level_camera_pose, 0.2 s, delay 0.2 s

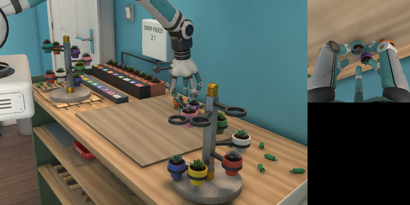R 117 410 1256, 9 99 8, 71 -12 69, 54, tips 0 -35 147, 33 -11 146, 20 28 147, -20 28 146, -33 -11 147. Camera 504, 0 33 94, 100 0 0
R529603564509599508571488569054t500500500i500500500m500500500r500500500l500500500

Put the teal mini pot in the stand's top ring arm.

R529607564509599509571488569054l499500500
